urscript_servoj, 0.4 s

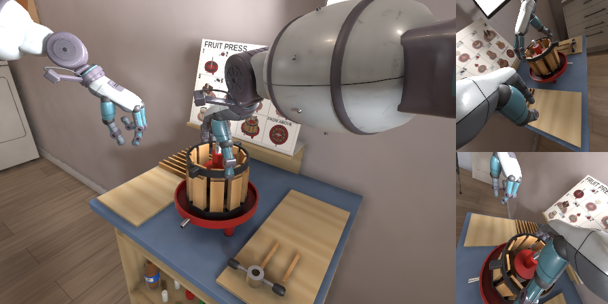R joints 99 26 -100 95 75 -41 16, 698 115 183, 0 2 -100, 52 86 1, 119, tips 23 -29 144, 31 142 147, 6 141 148. L joints 117 75 -124 109 101 -33 -22, 612 368 175, 0 -1 -100, -69 72 -1, 6, tips 21 -39 153, 23 -77 155, 9 -54 93. Torso joints 535. Base. Camera 273 -244 489, 70 54 -47, 63 -78 5
servoj([1.7275, 0.4561, -1.7523, 1.6521, 1.3073, -0.7108, 0.2757]) # right
rq_move(0) # right
set_thumb([0.023, -0.029, 0.144]) # right
set_index([0.031, 0.142, 0.147]) # right
set_middle([0.006, 0.141, 0.148]) # right
servoj([2.0344, 1.3045, -2.1583, 1.8968, 1.7541, -0.5692, -0.3870]) # left
rq_move(242) # left
set_thumb([0.021, -0.039, 0.153]) # left
set_index([0.023, -0.077, 0.155]) # left
set_middle([0.009, -0.054, 0.093]) # left
set_torso([0.535])
set_base([0.000, 0.000, 0.0000])

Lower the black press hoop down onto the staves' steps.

servoj([1.7090, 0.4540, -1.7556, 1.6435, 1.2904, -0.7008, 0.2752]) # right
set_thumb([0.022, -0.028, 0.145]) # right
set_index([0.031, 0.138, 0.149]) # right
set_middle([0.006, 0.139, 0.149]) # right
servoj([2.0333, 1.3039, -2.1582, 1.8954, 1.7561, -0.5687, -0.3890]) # left
rq_move(243) # left
set_middle([0.009, -0.055, 0.093]) # left
